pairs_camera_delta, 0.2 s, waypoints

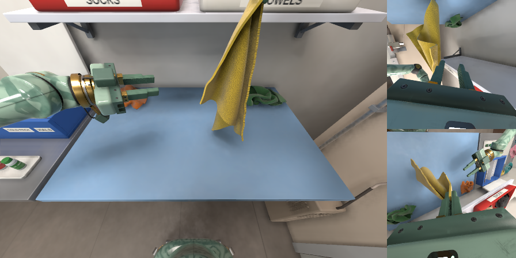R 104 -205 187, -52 47 71, -85 -23 -48, 3. L -108 -113 334, 88 -22 41, -36 -88 31, 32. Base. Head 0 50. Camera 1230, 0 -64 -77

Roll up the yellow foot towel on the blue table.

R: position x=+0 y=+0 z=+0 rotation rx=+0.1 ry=+0.0 rz=-0.1 grip=-3 | L: position x=+1 y=+18 z=+3 rotation rx=-6.0 ry=+0.9 rz=+1.6
